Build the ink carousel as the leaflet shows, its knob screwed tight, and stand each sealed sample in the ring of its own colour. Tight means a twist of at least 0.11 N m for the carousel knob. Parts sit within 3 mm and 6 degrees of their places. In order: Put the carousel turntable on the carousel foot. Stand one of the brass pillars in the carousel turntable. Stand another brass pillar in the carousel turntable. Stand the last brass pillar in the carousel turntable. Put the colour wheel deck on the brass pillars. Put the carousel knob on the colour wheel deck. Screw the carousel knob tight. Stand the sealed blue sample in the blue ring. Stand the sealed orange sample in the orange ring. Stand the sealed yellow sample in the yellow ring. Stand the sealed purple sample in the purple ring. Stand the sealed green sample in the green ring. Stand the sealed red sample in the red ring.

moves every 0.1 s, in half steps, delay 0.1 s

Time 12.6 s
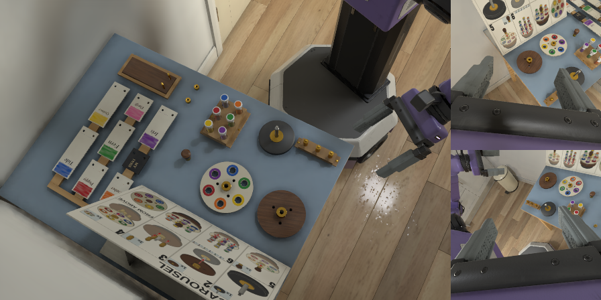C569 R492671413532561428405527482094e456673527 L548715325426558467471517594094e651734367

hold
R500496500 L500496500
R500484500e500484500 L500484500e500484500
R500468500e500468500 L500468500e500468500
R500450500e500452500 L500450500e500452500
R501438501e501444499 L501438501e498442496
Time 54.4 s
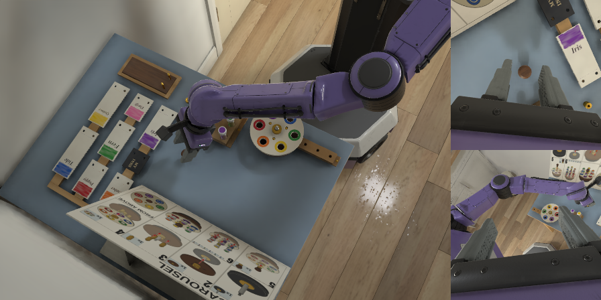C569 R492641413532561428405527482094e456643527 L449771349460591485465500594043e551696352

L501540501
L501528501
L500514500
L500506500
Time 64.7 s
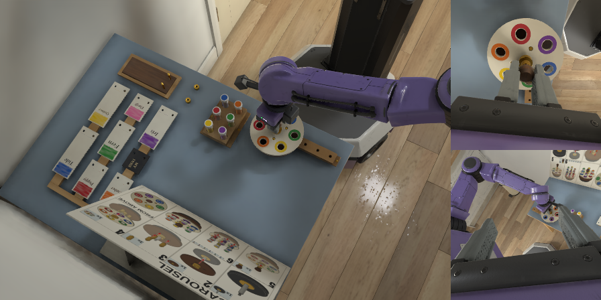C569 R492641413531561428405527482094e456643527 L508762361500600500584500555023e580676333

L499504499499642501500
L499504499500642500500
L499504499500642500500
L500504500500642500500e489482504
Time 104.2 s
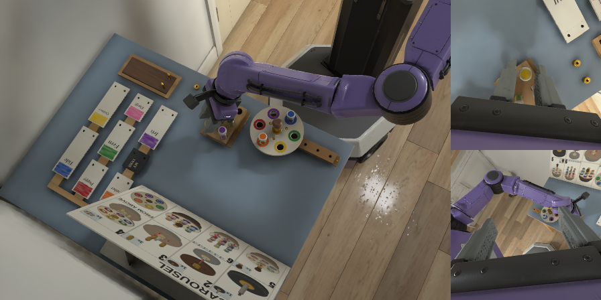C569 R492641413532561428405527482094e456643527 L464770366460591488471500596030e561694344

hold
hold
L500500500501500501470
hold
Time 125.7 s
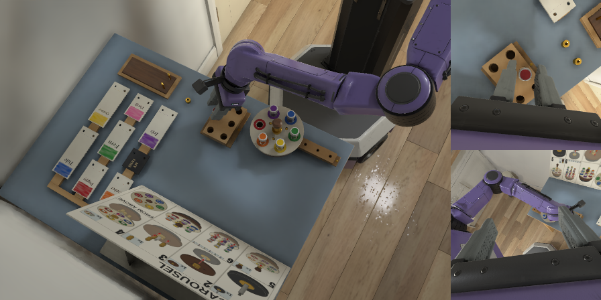C569 R492641413532561428405527482094e456643527 L469770375459591491478500598030e562694343

hold
hold
L500500500500500500470
hold
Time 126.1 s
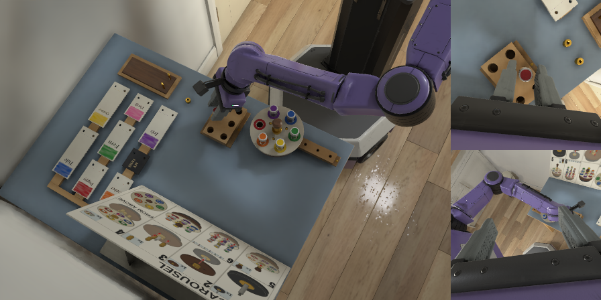C569 R492641413532561428405527482094e456643527 L469770375459591491478500598019e562694343

hold
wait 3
L500480500
L501456501
L504422498
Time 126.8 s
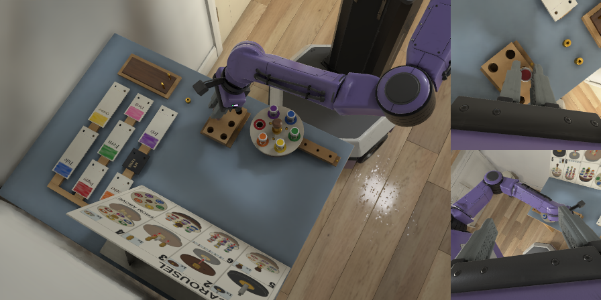C569 R492641413532561428405527482094e456643527 L469766375459591491478500598019e563693343

L515406495
L544418483500504500500
L579448471500510500500
L608480459500514500500
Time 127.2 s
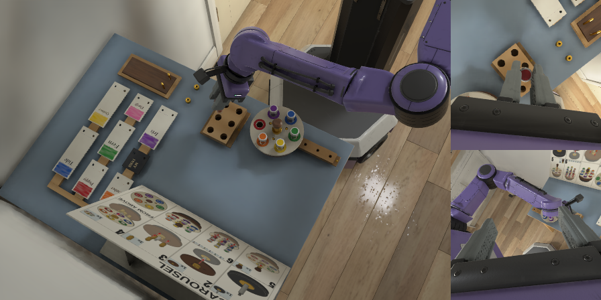C569 R492641413532561428405527481094e456643527 L475754373458590491480500598019e569685338

L620498454501514499500e628488461
L608506459501512499500e613496475
L583508469500510497500
L549506484
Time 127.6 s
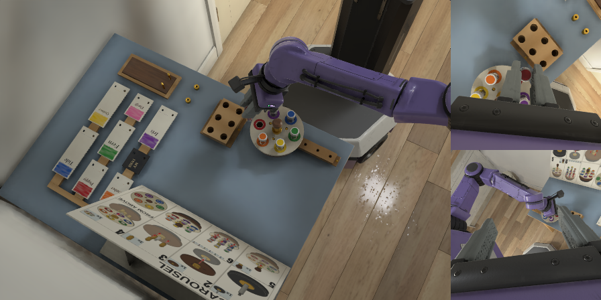C569 R492641413532561428405527481094e456643527 L494754366458590495488500599019e589684333

L522502493
hold
hold
hold
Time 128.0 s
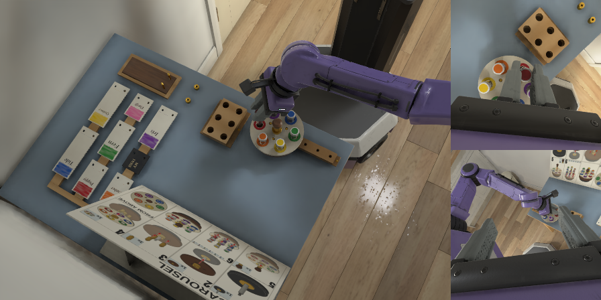C569 R492641413532561428405527482094e456643526 L496754365458591495489500599019e591683332

hold
hold
L500512500
L500526500
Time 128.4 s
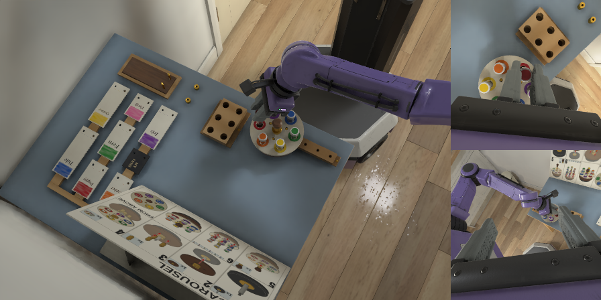C569 R492641413532561428405527482094e456643526 L496755365458591495489500599019e591683332

L501544499
L501552499
L500546500
L500532500
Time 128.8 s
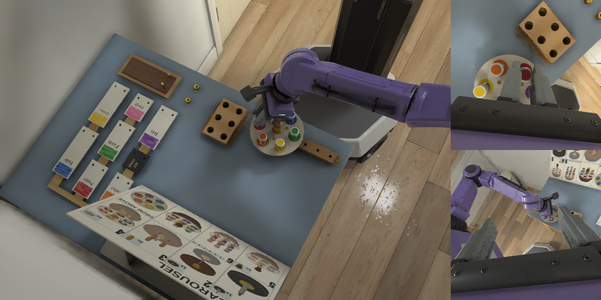C569 R492641413532561428405527482094e456643526 L496762365458591495488500599019e590687333

hold
hold
L500502500
L500502500
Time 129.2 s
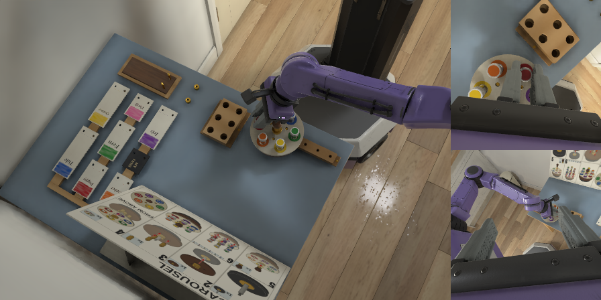C569 R492641413532561428405527481094e456643526 L496764365458591495489500599019e590687333

hold
hold
L500502500501500501515
L500502500501500501508
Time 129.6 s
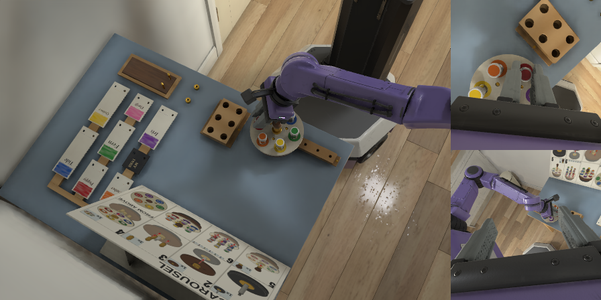C569 R492641413532561428405527482094e456643526 L496765365458591495489500599033e590687333

hold
hold
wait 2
L500490500
L503480500
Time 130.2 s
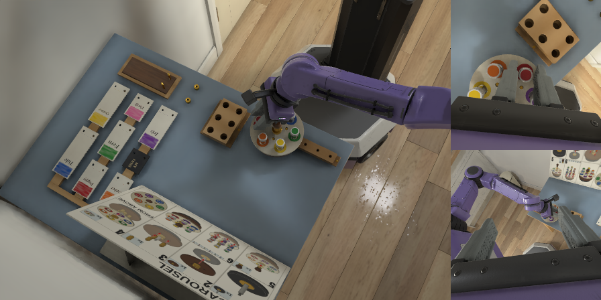C569 R492641413532561428405527482094e456643526 L496765365458590495489500599027e591688333

L510456498499494499500
L524436497500486497500
L541416496500474497500
L556404494501466496540
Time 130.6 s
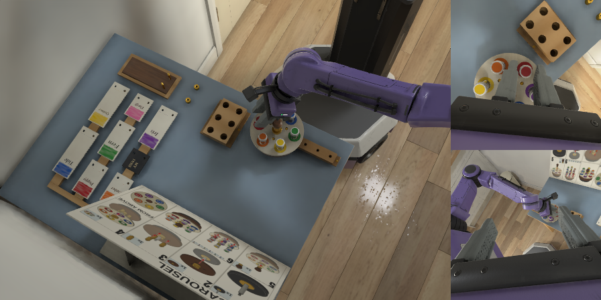C569 R492641413532561428405527481094e456643526 L498757364459591493484500599027e594683332

L563402492501460496540e552460495
L563410492501462496540e549464498
L552430493501468496513e540478500
L537452495500478497500e527480500
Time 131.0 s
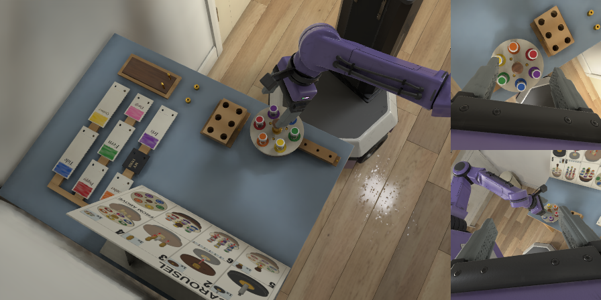C569 R492641413532561428405527481094e456642527 L509740363463592485461500592080e602677332

L520474496e513488501
L508490499501494499500e506492500
L503498500501498499500
hold
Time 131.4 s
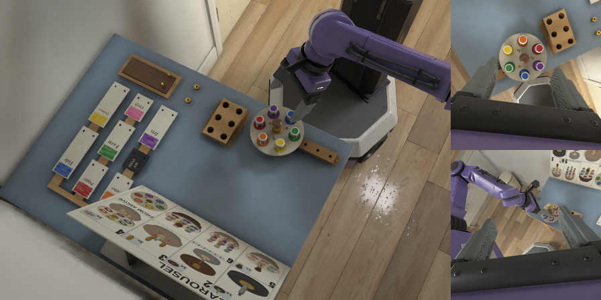C569 R492641413532561428405527482094e456643526 L512736363464592483456500590080e604675332

hold
hold
hold
hold
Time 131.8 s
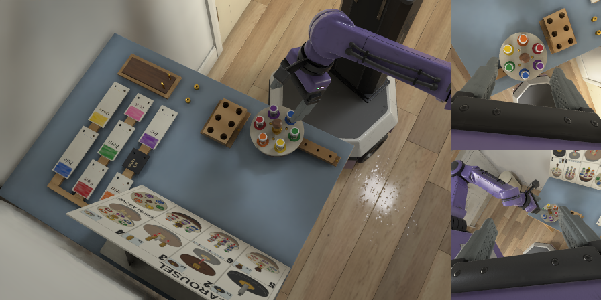C569 R492641413532561428405527482094e456643527 L512736363465592483456500590080e604675332

hold
hold
hold
hold
